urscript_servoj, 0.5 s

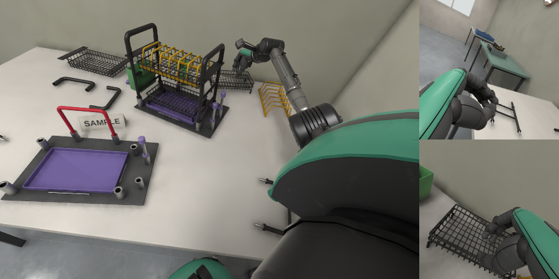R joints 47 52 2 55 45 -54 5, 614 -660 115, 26 3 -96, 82 -53 21, 21, tips 15 29 125, 24 65 126, 7 65 125, -10 40 66, -21 39 60. L joints 8 -10 21 144 12 -62 51, 508 298 240, 82 -43 -38, -52 -83 -18, 0, tips 16 -45 121, 24 -54 125, 6 -52 124, -9 -40 58, -21 -37 54. Torso joints 197. Base. Head -40 40. Camera 143 -55 482, 46 -49 -74, -63 -77 12
servoj([0.8249, 0.9113, 0.0281, 0.9681, 0.7786, -0.9360, 0.0946]) # right
rq_move(198) # right
set_thumb([0.015, 0.029, 0.125]) # right
set_index([0.024, 0.065, 0.126]) # right
set_middle([0.007, 0.065, 0.125]) # right
set_ring([-0.010, 0.040, 0.066]) # right
set_little([-0.021, 0.039, 0.060]) # right
servoj([0.1415, -0.1765, 0.3687, 2.5106, 0.2097, -1.0739, 0.8857]) # left
rq_move(255) # left
set_thumb([0.016, -0.045, 0.121]) # left
set_index([0.024, -0.054, 0.125]) # left
set_middle([0.006, -0.052, 0.124]) # left
set_ring([-0.009, -0.040, 0.058]) # left
set_little([-0.021, -0.037, 0.054]) # left
set_torso([0.197])
set_base([0.000, 0.000, 0.0000])
set_head([-0.6995, 0.7001])

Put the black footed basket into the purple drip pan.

servoj([0.8062, 0.8918, 0.0234, 0.9436, 0.7628, -0.8921, 0.0955]) # right
set_index([0.024, 0.064, 0.126]) # right
set_little([-0.021, 0.039, 0.059]) # right
set_thumb([0.016, -0.048, 0.120]) # left
set_index([0.023, -0.053, 0.125]) # left
set_middle([0.005, -0.050, 0.123]) # left
set_ring([-0.010, -0.041, 0.058]) # left
set_little([-0.020, -0.037, 0.054]) # left
set_base([0.000, 0.000, 0.0001])
